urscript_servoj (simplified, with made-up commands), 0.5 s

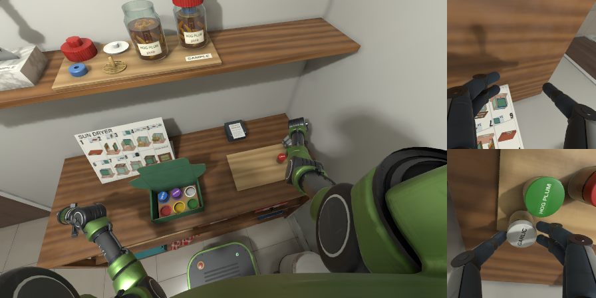R joints 31 34 43 -30 -46 -119, 621 -570 64, 14 4 -99, -28 96 0, 45, tips 0 -31 146, 12 31 147, -12 30 147. L joints 32 -8 102 -52 -44 -95, 462 541 139, 45 35 -82, -2 92 38, 66, tips 0 42 145, 12 -41 147, -12 -41 147. Torso joints 745. Base. Camera 103 -18 939, 54 -14 -83, -25 -97 0
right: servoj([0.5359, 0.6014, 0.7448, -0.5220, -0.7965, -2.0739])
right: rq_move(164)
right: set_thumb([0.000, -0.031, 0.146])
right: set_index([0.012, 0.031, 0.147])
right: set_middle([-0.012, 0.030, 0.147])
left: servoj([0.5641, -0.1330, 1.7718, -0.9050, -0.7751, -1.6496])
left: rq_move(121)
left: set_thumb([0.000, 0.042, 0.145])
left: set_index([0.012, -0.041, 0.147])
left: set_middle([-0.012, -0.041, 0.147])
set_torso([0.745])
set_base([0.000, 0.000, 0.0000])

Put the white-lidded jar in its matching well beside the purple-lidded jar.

right: servoj([0.5358, 0.6009, 0.7459, -0.5218, -0.7971, -2.0743])
right: rq_move(207)
right: set_thumb([0.000, -0.019, 0.143])
right: set_index([0.012, 0.021, 0.145])
right: set_middle([-0.012, 0.021, 0.145])
set_base([0.000, 0.000, -0.0001])
